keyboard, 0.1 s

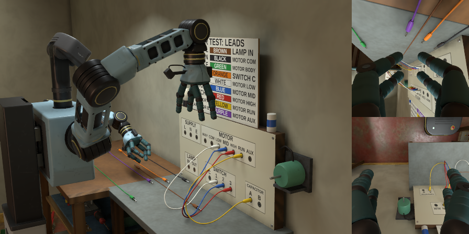R 47 247 1257, 0 100 0, -46 0 89, 112, tips 19 -66 131, 19 66 131, -19 66 131, -19 -66 131. L -161 582 1954, 52 64 -57, 74 0 68, 22, tips 19 19 131, 19 -19 131, -19 -19 131, -19 19 131. Base. Camera 691, -1 20 98, 100 3 0

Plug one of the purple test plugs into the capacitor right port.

L> a1 f9 x1
